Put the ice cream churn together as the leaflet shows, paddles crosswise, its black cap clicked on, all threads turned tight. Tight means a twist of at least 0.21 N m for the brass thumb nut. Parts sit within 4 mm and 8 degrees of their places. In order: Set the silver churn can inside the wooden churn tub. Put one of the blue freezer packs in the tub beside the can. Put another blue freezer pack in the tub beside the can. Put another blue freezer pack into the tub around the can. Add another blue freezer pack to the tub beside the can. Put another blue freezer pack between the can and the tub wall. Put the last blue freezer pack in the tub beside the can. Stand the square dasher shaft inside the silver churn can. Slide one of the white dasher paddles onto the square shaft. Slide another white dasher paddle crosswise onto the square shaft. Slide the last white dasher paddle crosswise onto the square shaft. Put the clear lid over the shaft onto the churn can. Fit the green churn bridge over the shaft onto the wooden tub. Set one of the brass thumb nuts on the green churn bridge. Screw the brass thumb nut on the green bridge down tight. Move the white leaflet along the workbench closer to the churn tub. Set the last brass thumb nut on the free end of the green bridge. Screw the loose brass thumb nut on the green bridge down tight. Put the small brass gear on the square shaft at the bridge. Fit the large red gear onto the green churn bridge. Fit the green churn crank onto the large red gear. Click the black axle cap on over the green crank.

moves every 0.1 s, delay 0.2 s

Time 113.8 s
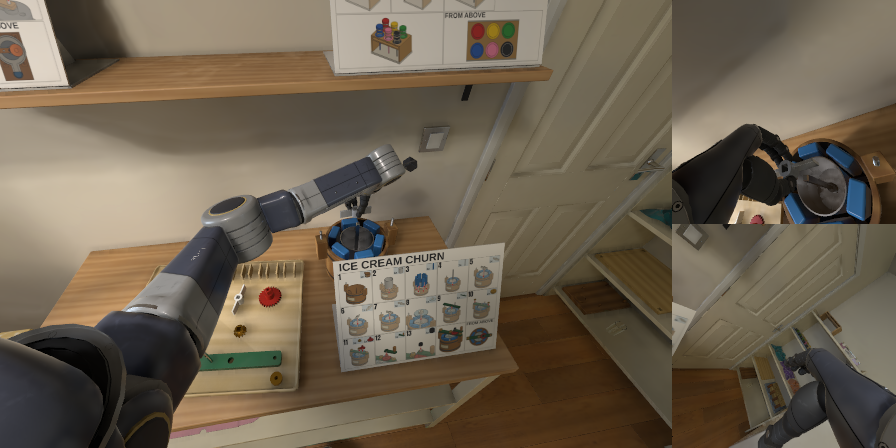C543 R619579281539591516553464577096t515488623i521606624m504606625r487607622l472604602e616572185 L515624395500600500547500412016t515469624i524437625m506439625r489457556l478458551e460578330

hold
hold
hold
L497499499
L497499499
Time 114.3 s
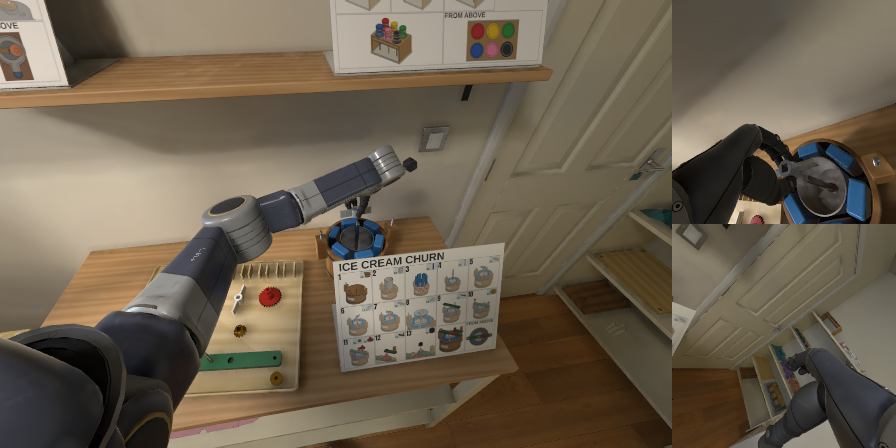C543 R620579281539591516553464577096t515488623i521606624m504606625r487607622l472604602e615572185 L515624395500600500547500412016t515469624i524437625m506439625r489457556l478458551e460578330

hold
hold
L501504497501506500500
L503509496501512501500
L503511496501514501500
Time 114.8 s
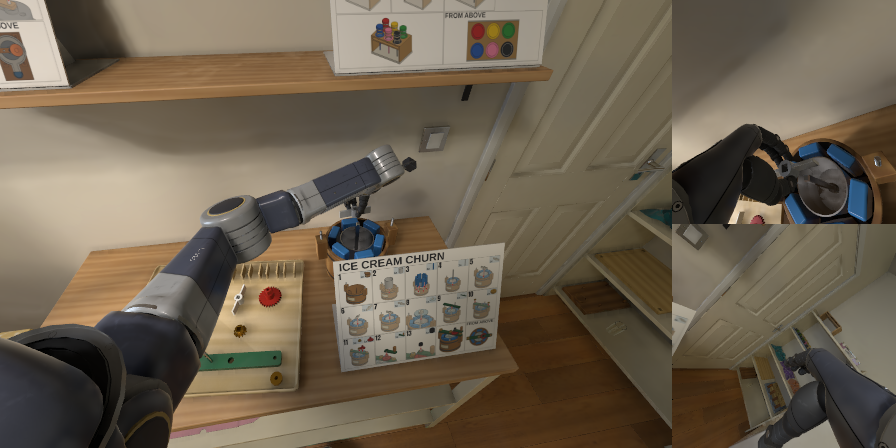C543 R620579281539591516553464577096t515488623i521606624m504606625r487607622l472604602e615572185 L515624395500600500546500411016t515469624i524437625m506439625r489457556l478458551e460578330

L503510497502512500500
L502509497501508500500
L500507498500504500500
L500507499e500500500
L499506499
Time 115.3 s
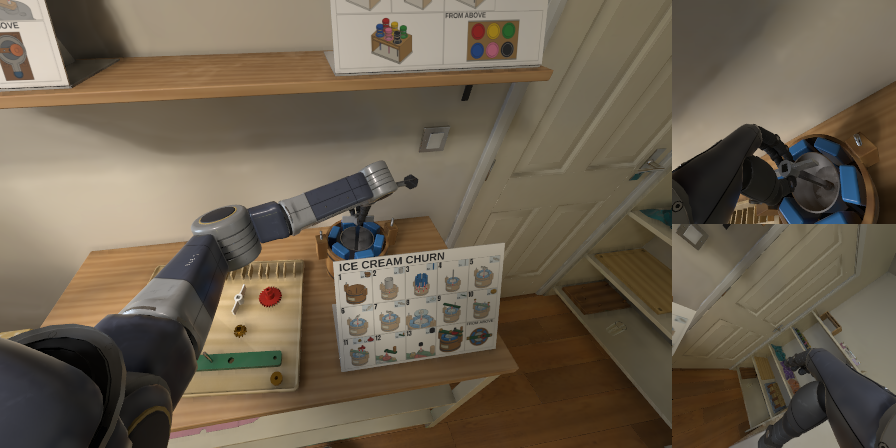C543 R620579281539591516553464577096t515488623i521606624m504606625r487607622l472604602e616572185 L517630393499600502527502404016t515469624i524437625m506439625r489457556l478458551e455582329

L499503499
hold
hold
hold
L499504499
L499508499500498500500
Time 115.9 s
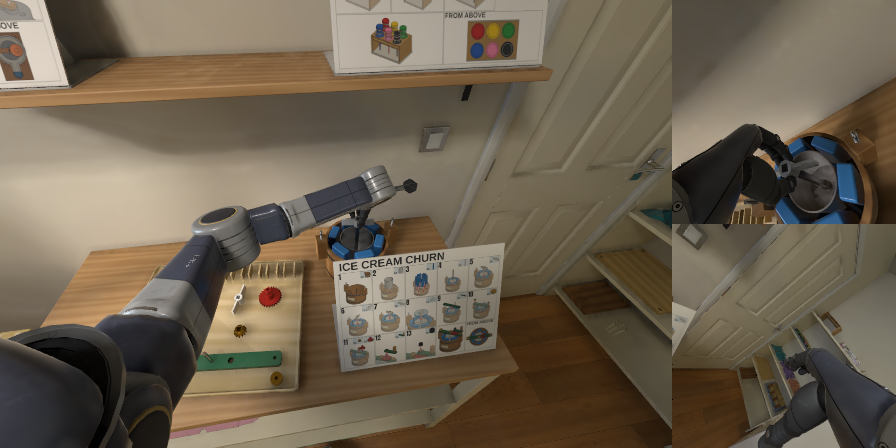C543 R620579281539591516553464577096t515488623i521606624m504606625r487607622l472604602e616572185 L517632393499600502527502404016t515469624i524437625m506439625r489457556l478458551e454583329

L499510499500493500500
L499510499501488500500
L499510499501486500500
L499510499500486500500
L499509499500487500500
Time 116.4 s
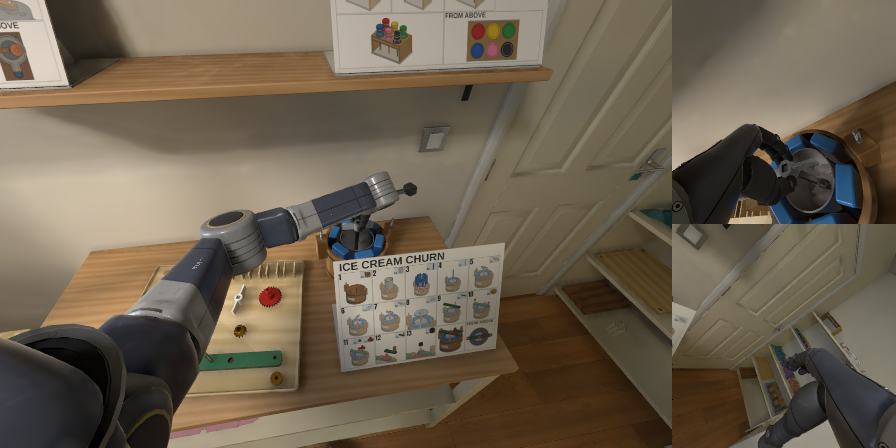C543 R620579281539591516553464577096t515488623i521606624m504606625r487607622l472604602e616572185 L517637393498600502536503407016t515469624i524437625m506439625r489457556l478458551e458585328

L498508499500490500500
L498510499
L498514499500501500500
L499518499500504500500
L498520500500504500500
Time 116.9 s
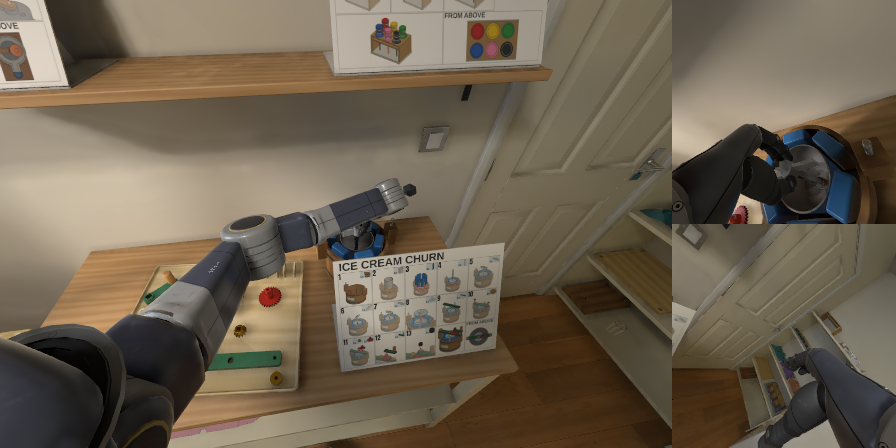C543 R620579281539591516553464577096t515488623i521606624m504606625r487607622l472604602e615572185 L517642393498600502554502416016t515469624i524437625m506439625r489457556l478458551e466586326

L499516499500503500500
L499509499t501492498i499504499m500504499e501501499
Lt500497500i500501500m500501500
Lt500501500i500499500m500499500
Lt500502500i500498500m500498500
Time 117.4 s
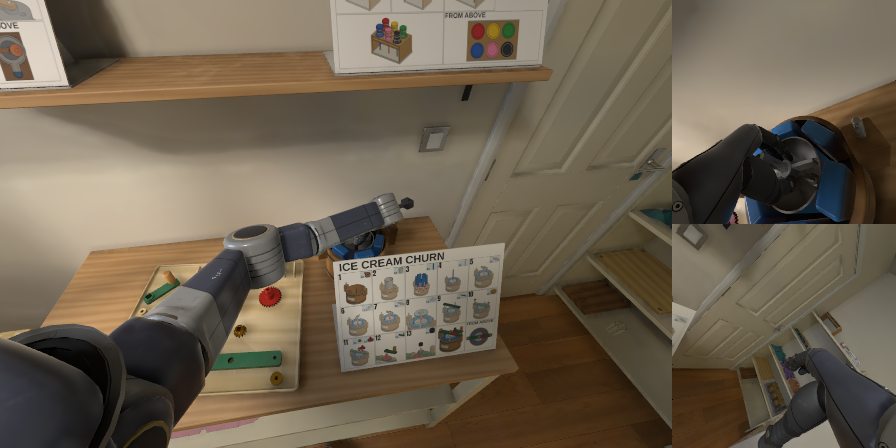C543 R620579281539591516553464577096t515488623i521606624m504606625r487607622l472604602e615572185 L517651393498600501549502413016t515469624i524437625m506439626r489457556l478458551e466589325

Lt500503500i500497500m500497500
Lt500504500i500496500m500496500
Lt500507500i500493500m500491500r500502503l500501504
L499499499m500493499r501503504l500501503
Lr500501505l501502505
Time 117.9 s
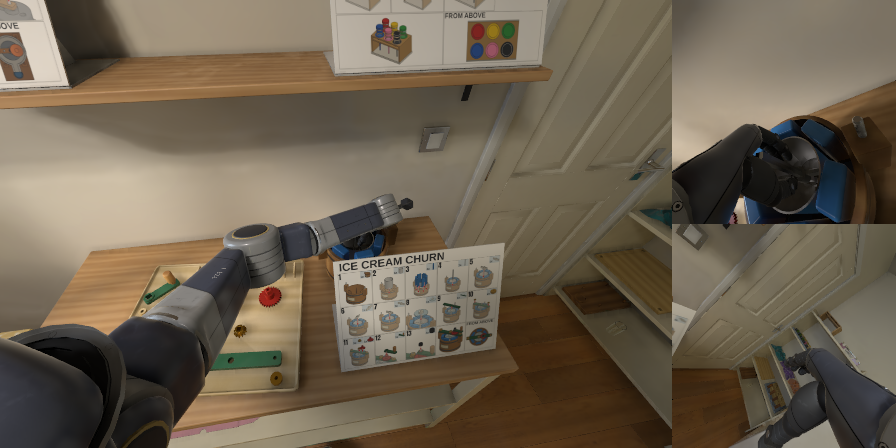C543 R620579281539591516553464577096t515488623i521606624m504606625r487607622l472604602e615572185 L517651393498600502549502413024t515473625i524433625m506435626r489457556l478458551e466589325

Lr500501503l501501502
Ll501502503
L498498499r500500502l501501503
L498491499r500500502
L499481499r500500502
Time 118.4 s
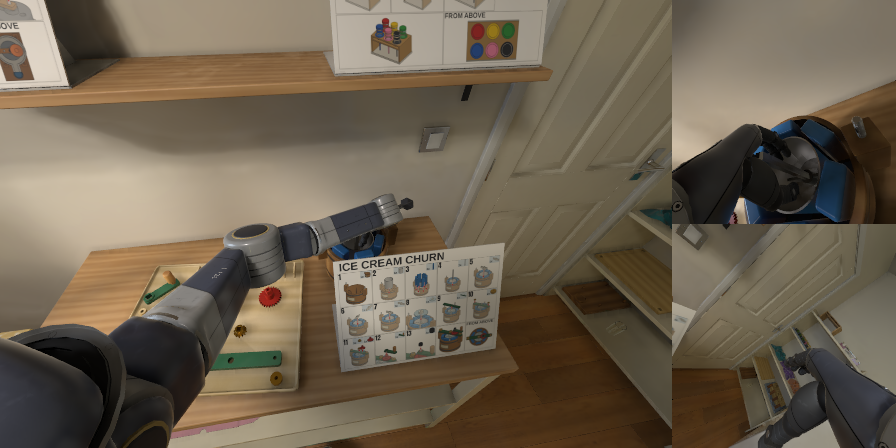C543 R620579281539591516553464577096t515488623i521606624m504606625r487607622l472604602e615572185 L517651393498600502549502413036t515479625i524428625m506428625r490460562l479461556e466589325

L499467499r500500502l500500501
L497457499500501500500r500500502l500500501
L489456496500506500500r500500502e477483508
L482460492500511500500t500502500i500498500m500498500
L474473490500515500500
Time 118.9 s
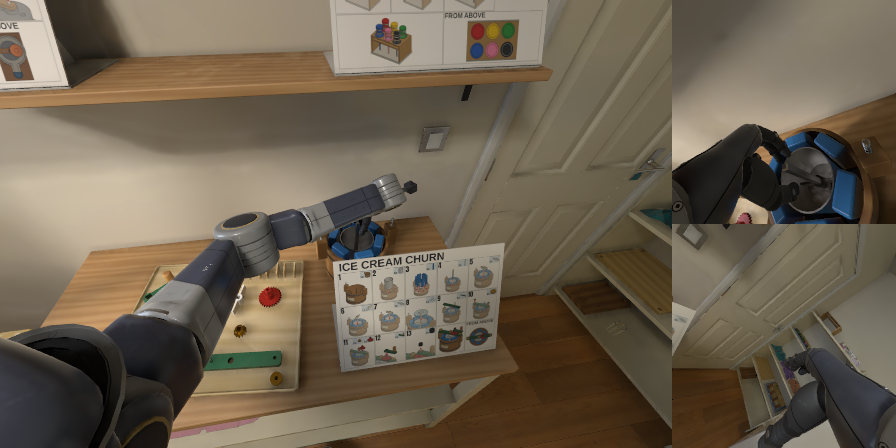C543 R620579281539591516553464577096t515488623i521606624m504606625r487607622l472604602e615572185 L516636393498600502547503412036t515479625i524428625m506428625r490460565l479461559e463585327

L470487488500517499500
L469497487499518499500
L470501487499519500500e454506488
L470502488499519500500e456505485
L470503488499518500500e458505482
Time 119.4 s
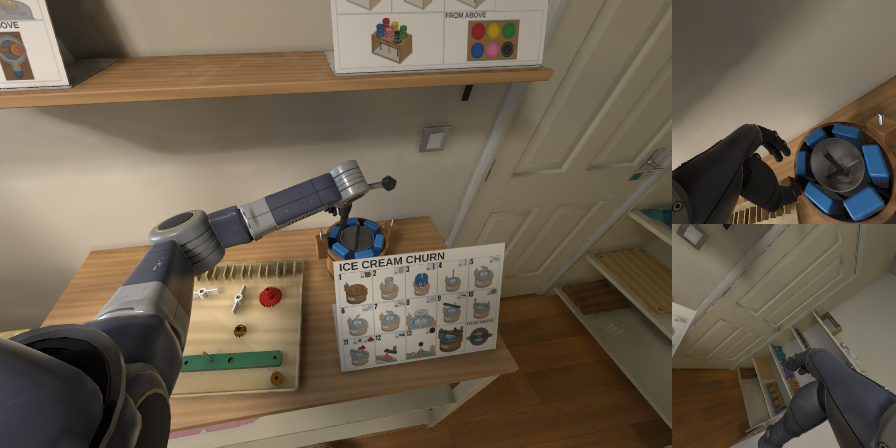C543 R620579281539591516553464577096t515488623i521606624m504606625r487607622l472604602e616572185 L502626387499600502519502402040t515481625i524426625m506426625r490460566l479461559e439584327

L470503487500518500500
L470503487500518500500
L470503488499518499500
L470504488499518499500
L471504488500518500500
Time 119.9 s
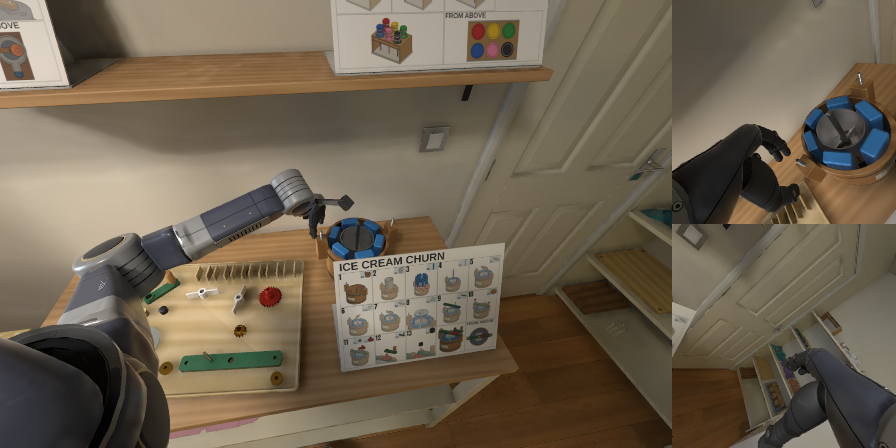C543 R620579281539591516553464577096t515488623i521606624m504606625r487607622l472604602e616572185 L486628381500600502483502401040t515481625i524426625m506426625r490460566l479461559e415587316

L471503488500519500500e473498474
L470503487499519500500
L470503488499518500500
L471504488500518500500
L470503488500518500500
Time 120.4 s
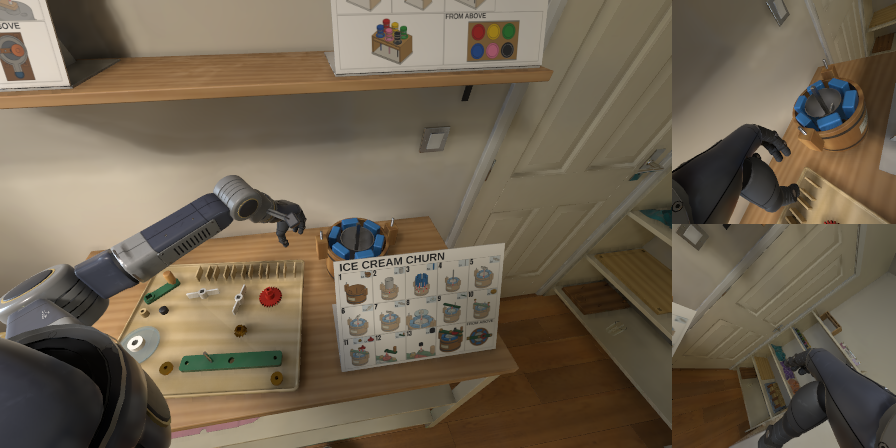C543 R620579281539591516553464577096t515488623i521606624m504606625r487607622l472604602e616572186 L470630374501600501450501413040t515481625i524426625m506426625r490460566l479461559e399588301

L470503487500519500500
L471503487500519501500
L471504488499519501500
L471503488499519500500
L471503487500518500500e495499491
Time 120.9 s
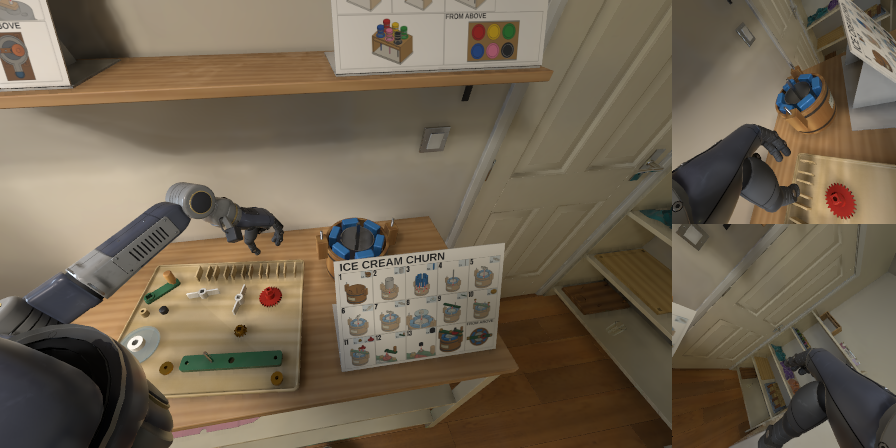C543 R620579281539591516553464577096t515488623i521606624m504606625r487607622l472604602e616572186 L454632368501600501423501436040t515481625i524426625m506426625r490460566l479461559e392590288

L470504487500518501500
L470505488500519501500
L471508488500519500500
L472518488499518500500
L474527489500516501500
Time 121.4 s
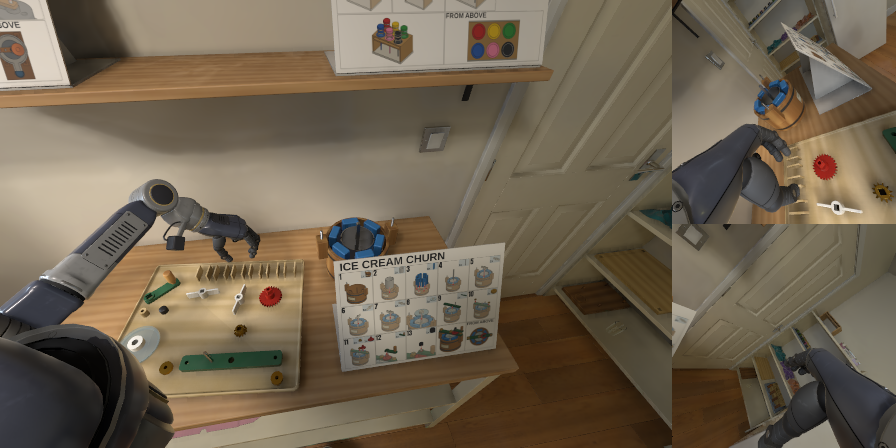C543 R620579281539591516553464577096t515488623i521606624m504606625r487607622l472604602e616572186 L438634362501600501406501467040t515481625i524426625m506426625r490460566l479461559e390590283

L483539492500512501500e505509501
L491548495500506501500e509514503
L496550498500503500500e512518503
L499547498500501500500e512517504
L500535499
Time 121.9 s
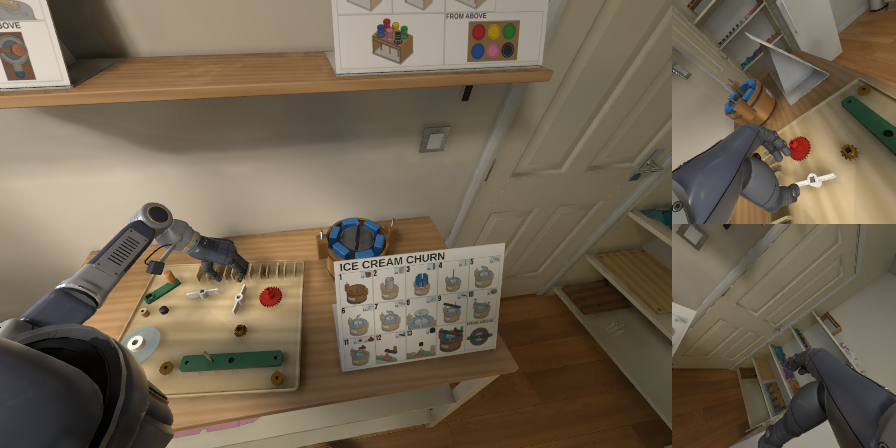C543 R620579281539591516553464577096t515488623i521606624m504606625r487607622l472604602e616572186 L428655358500600500401500488040t515481625i524426625m506426625r490460566l479461559e392595283

L500522499
L500510499
hold
L500500499
hold
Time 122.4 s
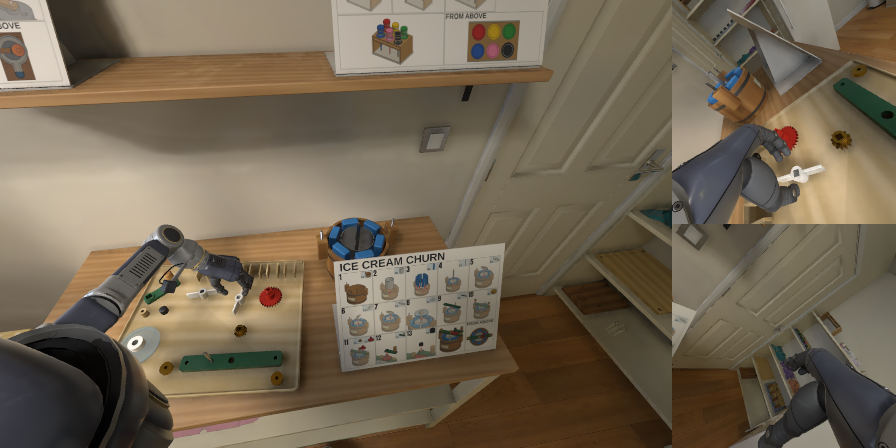C543 R620579281539591516553464577096t515488623i521606624m504606625r487607622l472604602e616572186 L428669358500600500401500489040t515481625i524426625m506426625r490460566l479461559e397602284

L500500499
L501505500
L501511501
L501515501500500501500
L501516500
L501515499
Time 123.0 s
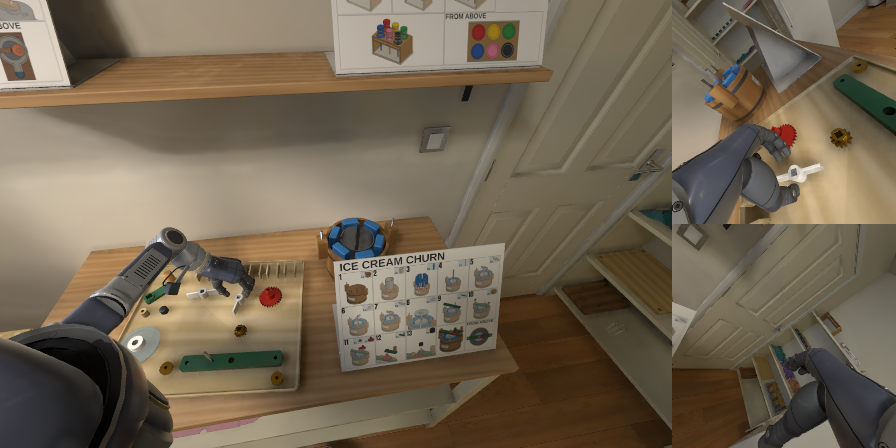C543 R620579281539591516553464577096t515488623i521606624m504606625r487607622l472604602e616572186 L428673358500600500401500489040t515481625i524426625m506426625r490460566l479461559e398603285

L500512499t500494500i500504500m500504500
L500506500i500505500
Lt500494500i500505500m500504500
L500500499t500495500i500505500m500504500
Lt500495500i500505500m500504500
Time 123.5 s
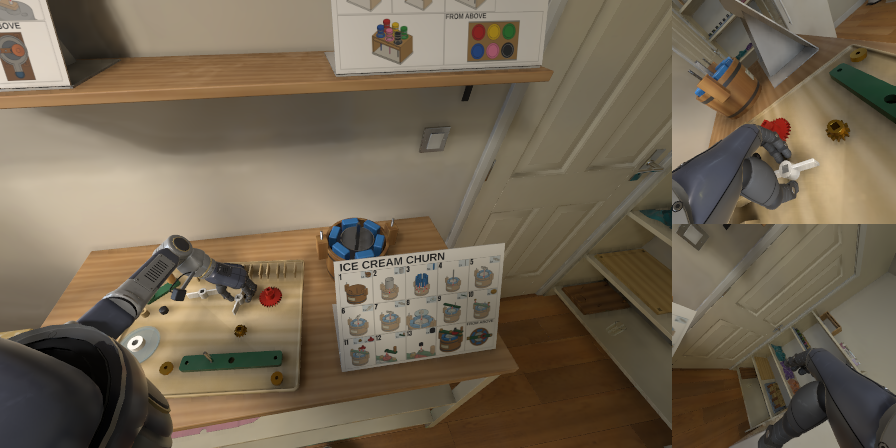C543 R620579281539591516553464577096t515488623i521606624m504606625r487607622l472604602e616572186 L428679358499600500401499489031t515476625i524430625m506429625r490460566l479461559e401605287

Lt500495500i500505500m500504500
Lt500495500i500505500m500504500
Lt500495500i500505500m500504500
Lt500500499i499500499m500505500
Li499499499m500505500
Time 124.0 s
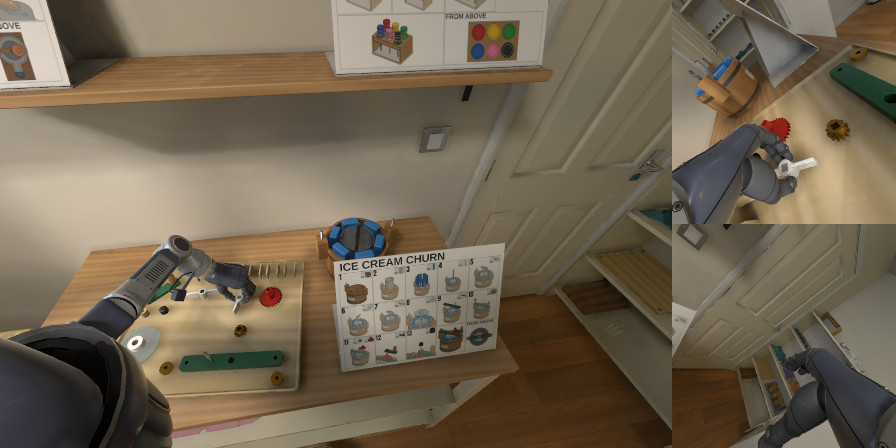C543 R620579281539591516553464577096t515488623i521606624m504606625r487607622l472604602e616572186 L428679358499600500401499489019t515470625i524436626m506436625r490460566l479461559e401605287

Lt501494498i499504499m500500499
Lt501487497i499507499m500501498r500500498l500499499
Lm500501499r500500497l501500497
Lt501488498m500504499r500500497l501499497
Lt502488497i499508498r500500497
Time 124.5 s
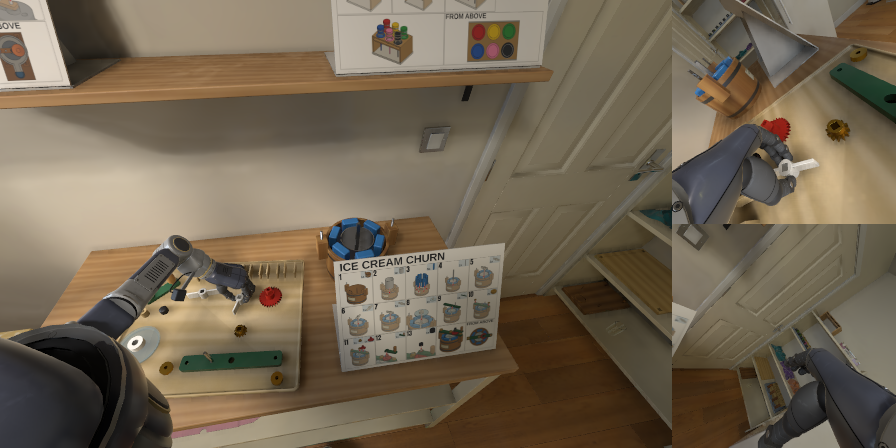C543 R620579281539591516553464577096t515488623i521606624m504606625r487607622l472604602e616572186 L428679358499600500401499489017t514469624i524436626m506437625r490460565l479461559e401605287

L501500499m500505498r500500497l501500498
L502500499r500500497l500500498
Li499508498r500500497l500500498
Lt502487497r500499497l500500498
Ll500499498
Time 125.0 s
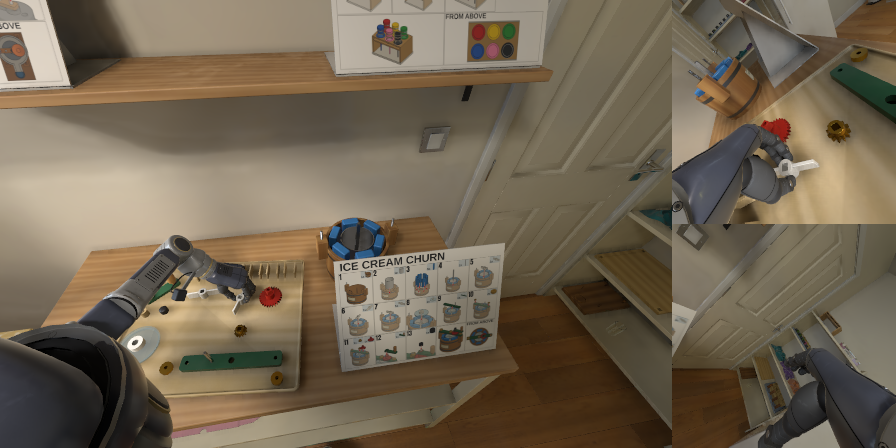C543 R620579281539591516553464577096t515488623i521606624m504606625r487607622l472604602e616572186 L429679358499600500401499489016t514468625i524437626m506437625r490460560l479461554e401605287

Lt503487496i498509497r500499498l500499498
L500495499t503486496r500499498
L500488499l500499499e494494498
L500475499r500499499e489489497
L500462499m500505498r499499499l500499499e487486495
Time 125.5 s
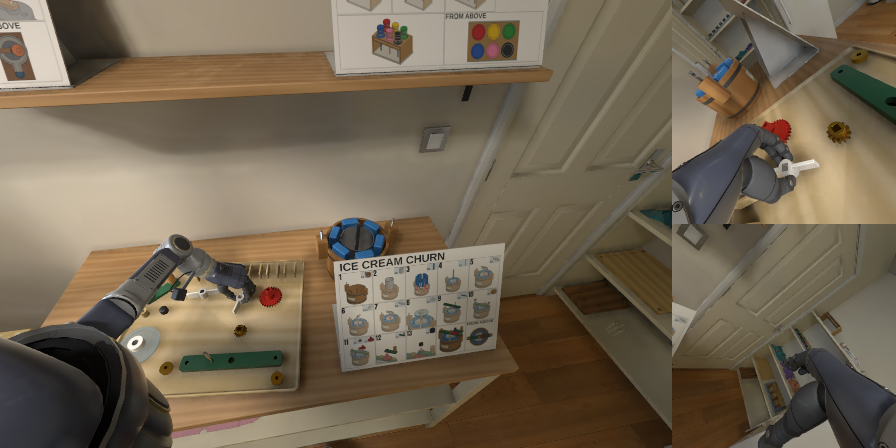C543 R620579281539591516553464577096t515488623i521606624m504606625r487607622l472604602e616572186 L429678358499600500401499489016t514468625i524437626m506438625r490459557l479459552e401605286

L500453499t503485495i498510497r499499499e487484495
L501449500e487482497
L506449502500499500500t503484495e489481501
L514451505500498499500e492481506
L525458510500497499500
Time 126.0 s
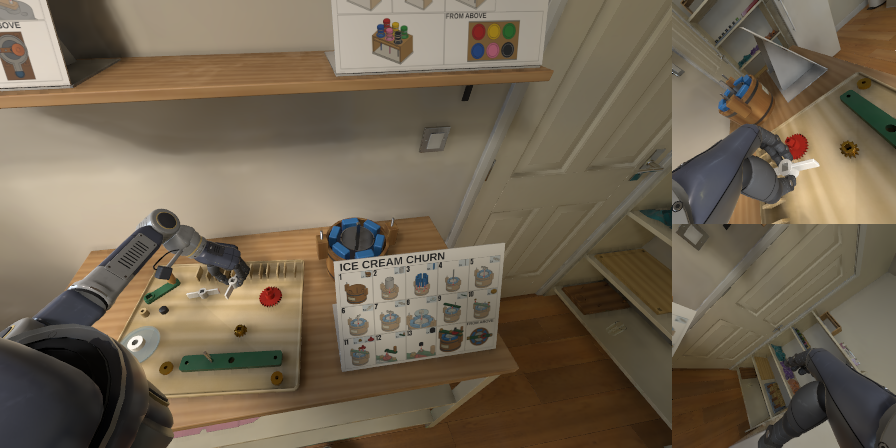C543 R620579281539591516553464577096t515488623i521606624m504606625r487607622l472604602e616572186 L429655359499600500401499488016t515468625i524437626m507438625r490457556l478458551e394597284

L536469515499496500500
L543478518500495500500
L547485519500494500500
L548488519500494500500e514492527
L547489519501495500500e516490528
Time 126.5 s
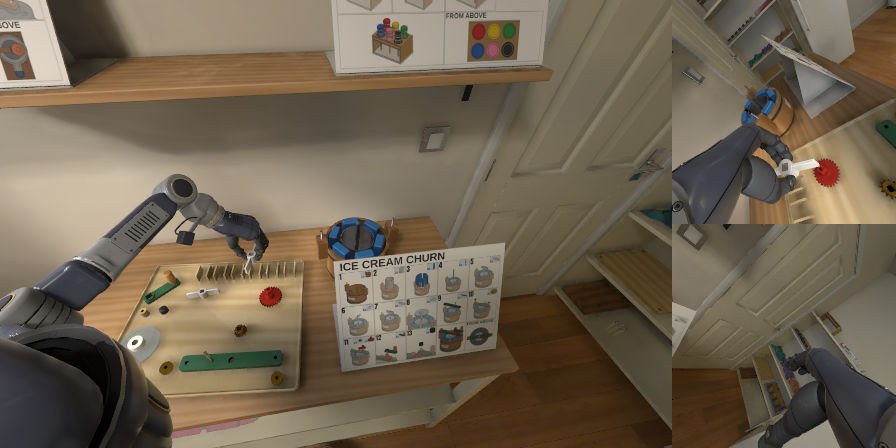C543 R620579281539591516553464577096t515488623i521606624m504606625r487607622l472604602e616572186 L447637366499600500402499481016t515468625i524437626m507438625r490457556l478458551e394590292

L547489519501494500500e520491529
L547489519500494499500e523492529
L547489519501494499500e525491528
L547489519501494500500e528490528
L547489519501494500500e531489528
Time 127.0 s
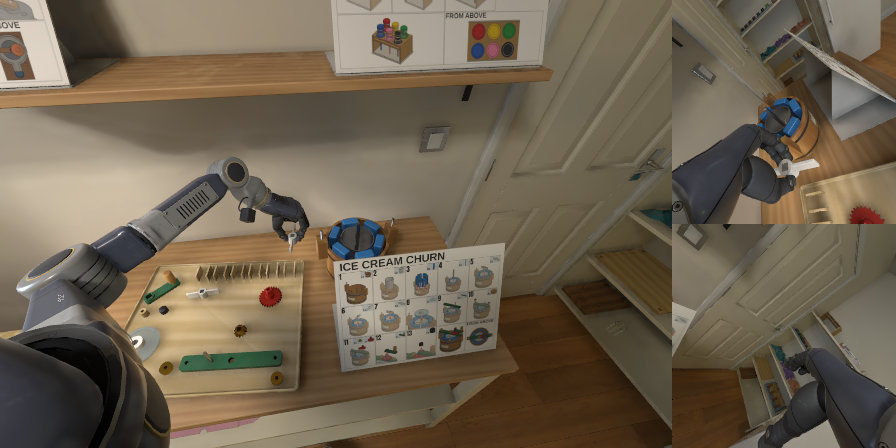C543 R620579281539591516553464577096t515488623i521606624m504606625r487607622l472604602e616572186 L474631378500600499405499470016t515468625i524437626m507438625r490457556l478458551e404585308

L547489519501494500500e534489526
L547489519501495500500e538487525
L547489519501495500500
L545490519501494500500
L543491518501494499500
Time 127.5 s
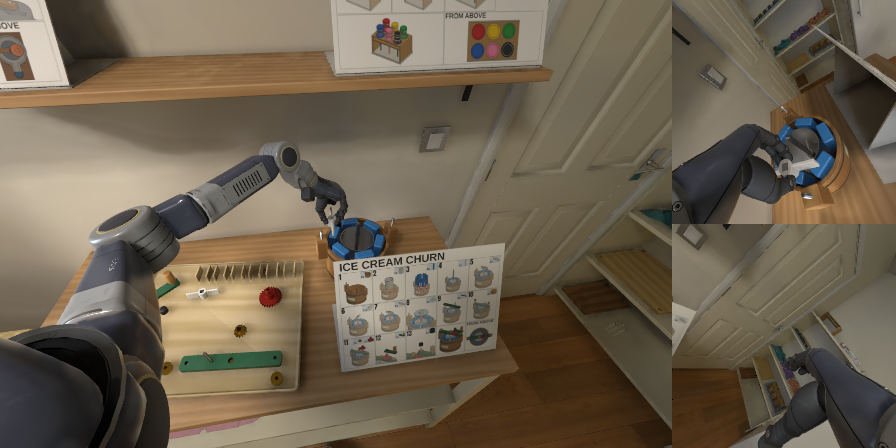C543 R620579281539591516553464577096t515488623i521606624m504606625r487607622l472604602e616572185 L500625389499600499408499460016t515468625i524437626m507438625r490457556l478458551e422578322

L534495513500496499500
L521501508501498500500t503485496i498511497
L509503504501499500500
L502503501
hold
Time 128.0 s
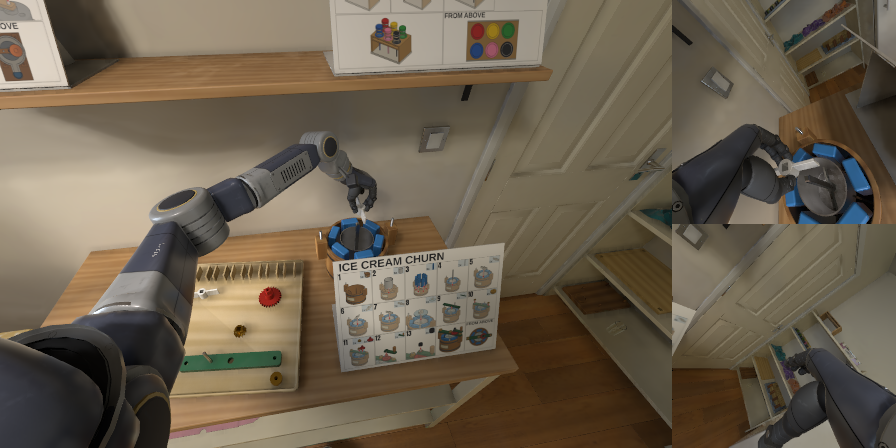C543 R620580281539591516553464577096t515488623i521606624m504606625r487607622l472604602e615572185 L519623397499600499412499453016t515468625i524436626m507438625r490457556l478458551e442574330

hold
hold
hold
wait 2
L497499498
hold
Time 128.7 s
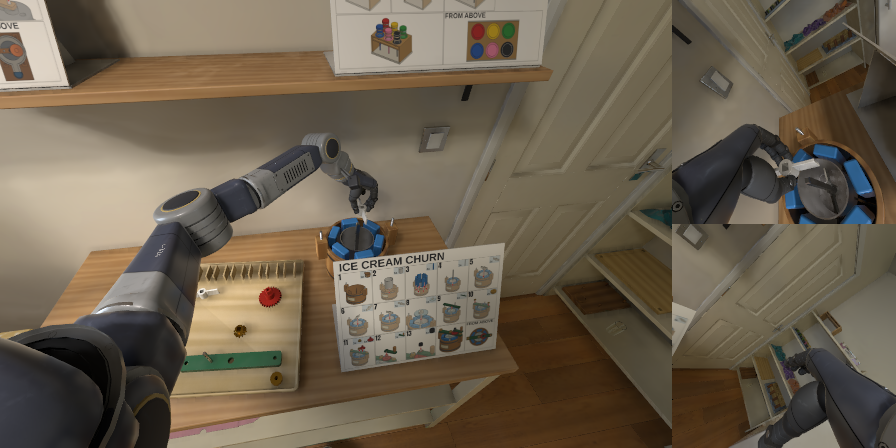C543 R620579281539591516553464577096t515488623i521606624m504606625r487607622l472604602e615572185 L519624397499600500412499453016t515468625i524437626m507438625r490457556l478458551e443575330

hold
hold
L497505496500500499500
L494511493499500497500
L493512493499500497500e491508497
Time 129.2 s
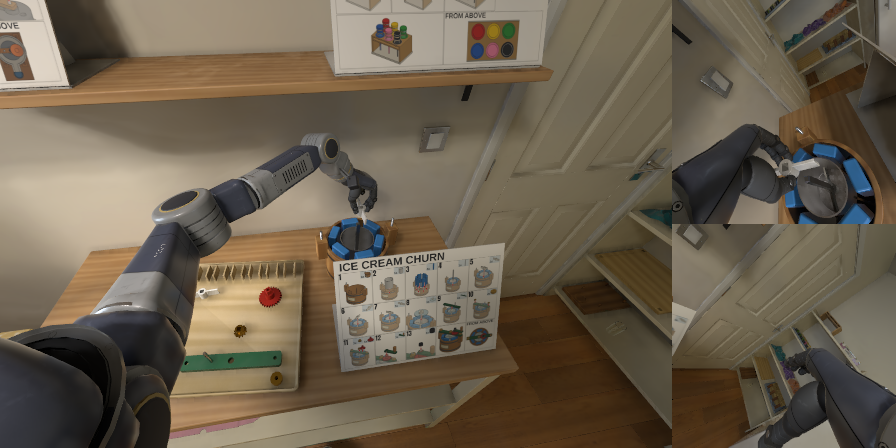C543 R620579281539591516553464577096t515488623i521606624m504606625r487607622l472604602e616572185 L519624397500600500412500453016t515468625i524437626m507438625r490457556l478458551e443575330

L494510494499500497500
L496508496
L498507498
L499506499
L500506498
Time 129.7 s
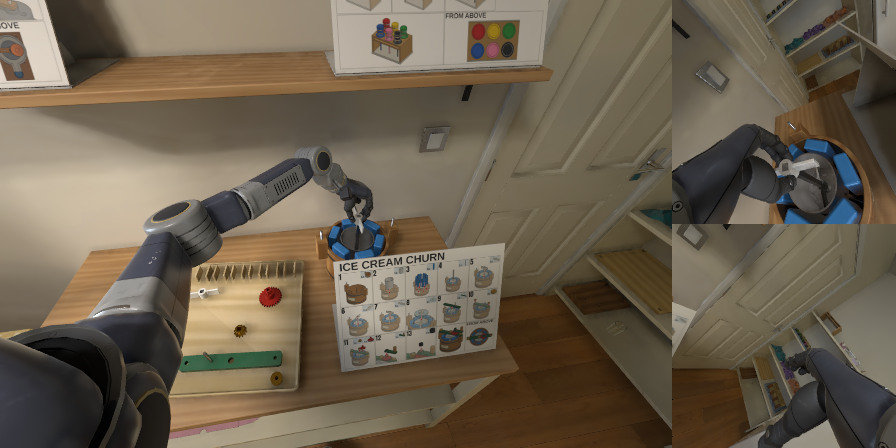C543 R620579281539591516553464577096t515488623i521606624m504606625r487607622l472604602e616572185 L517630394504600498412502453016t515468625i524437626m507438625r490457556l478458551e438579328

hold
hold
L498499499i498512496m499504499
hold
L499500499
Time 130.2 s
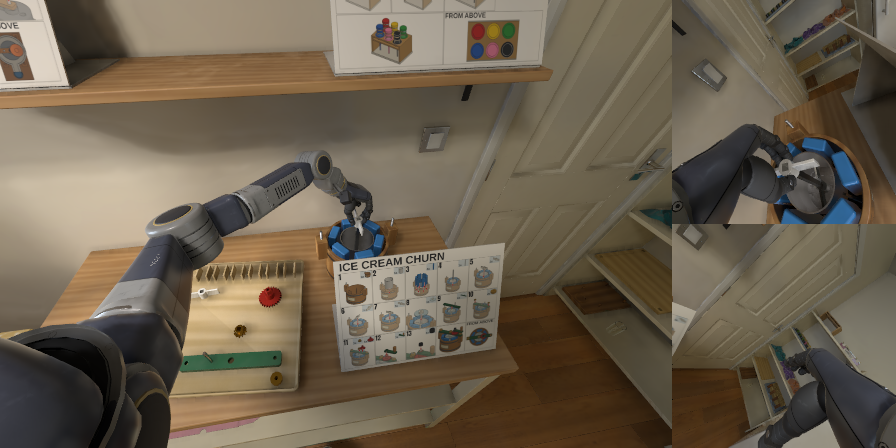C543 R620579281539591516553464577096t515488623i521606624m504606625r487607622l472604602e616572185 L517633394504600498412502453016t515468625i524437626m507438625r490457556l478458551e438581328

L499504499
L499508499500499500500
L500513499500496500500
L500516498500492500500
L499515498500492500500
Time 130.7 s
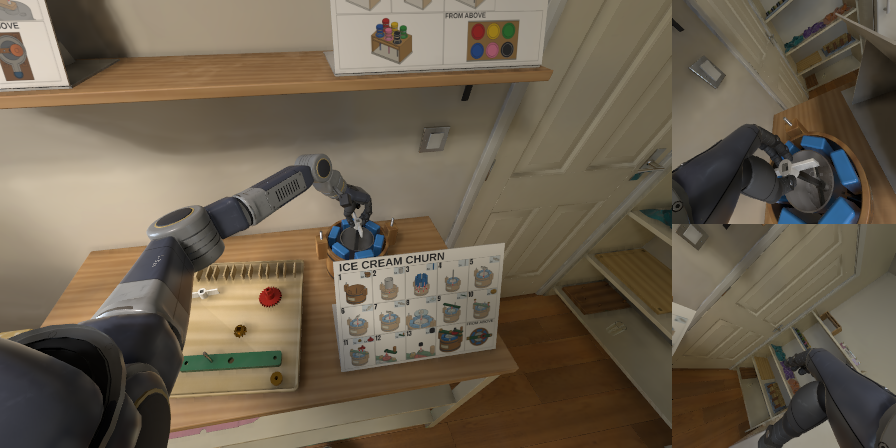C543 R620579281539591516553464577096t515488623i521606624m504606625r487607622l472604602e616572185 L517635394504600498412502452016t515468625i524437626m506438625r490457556l478458551e439582327

L498512499501493500500
L498512499501497500500e501503500
L499515499500502500500e505505499
L499518499500504500500e508510498
L499519499500504500500e508511497
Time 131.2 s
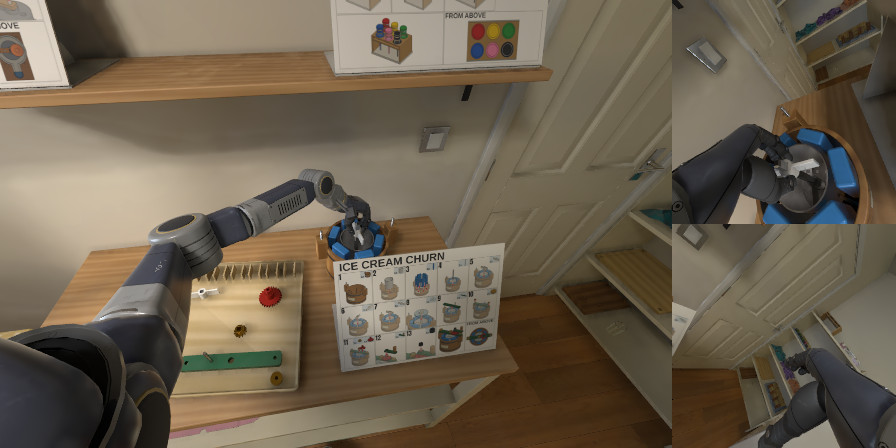C543 R620579281539591516553464577096t515488623i521606624m504606625r487607622l472604602e616572185 L517644394504600499418502443016t515468625i523437626m506438625r490457556l478458551e438585326

L500515499500503500500e508508498
L499509499t502489497i499509497m500502499e505504499
Lt501496499i500503499m500501500
Lt500501500i500499500m500499500
Lt500502500i499498500m500498500
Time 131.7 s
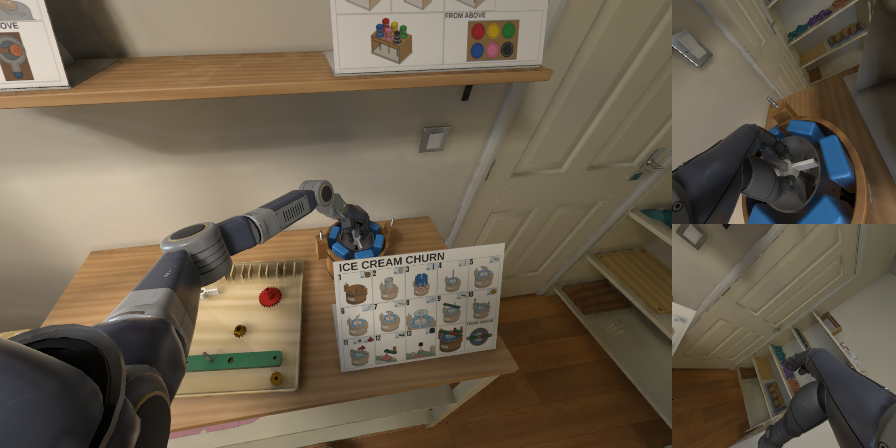C543 R620579281539591516553464577096t515488623i521606624m504606625r487607622l472604602e616572185 L517652394503600498415502448016t515469625i524437626m506438625r490457556l478458551e441589325

Lt500503500i499497500m500497500
Lt500504500i500496500m500496500
Lt500509500i500492500m500491500r500500503l500502504
Lt500507500i500494500m500493500r500501503l500501503
Lr500502507l501502506
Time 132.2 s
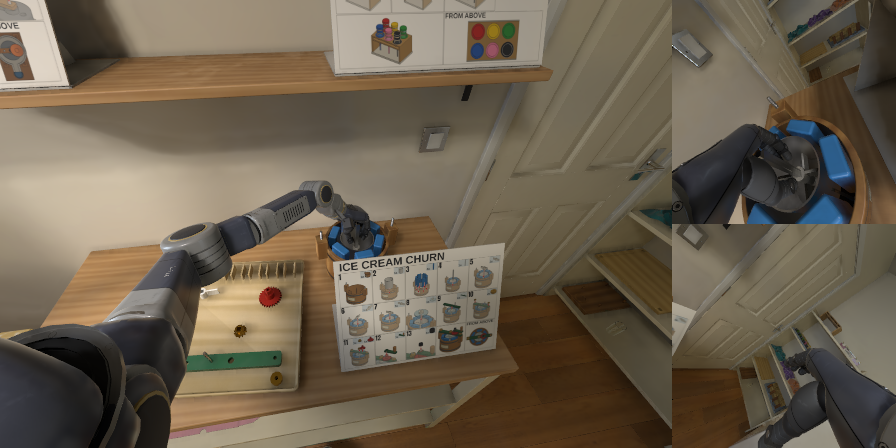C543 R620579281539591516553464577096t515488623i521606624m504606625r487607622l472604602e616572185 L517652394504600498415502448025t514473625i523432626m506434625r490457556l478458551e441589325

Lt501501499r500501504l501500503
Li500501500r500500504l500500503
L499498499r500500502l500500502
L499492499m501500500r500500502
L499482499r500500502
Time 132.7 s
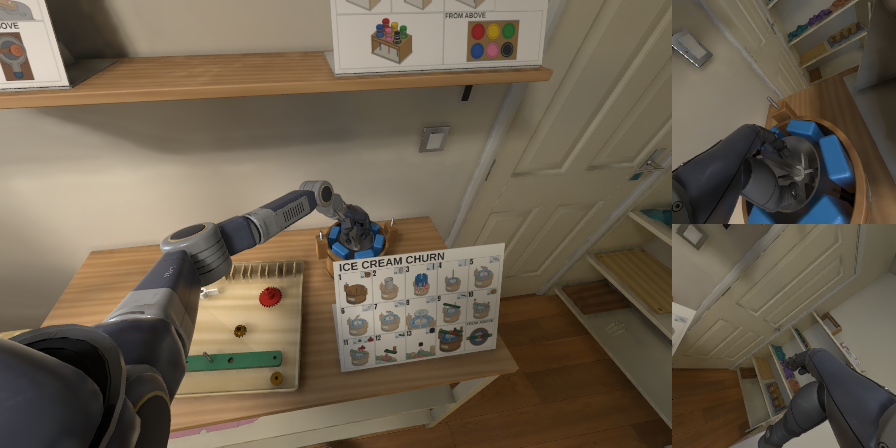C543 R620579281539591516553464577096t515488623i521606624m504606625r487607622l472604602e616572185 L517652394504600498415502448036t515479624i523428626m506428625r490459563l478460557e441589325

L499469499l501500501
L497458499e491480505
L489455496500498500500r500501501e482477503
L479458493500494500500i500501499e473480498
L465472490500490500500t500496499i500503499m500502499e463486491
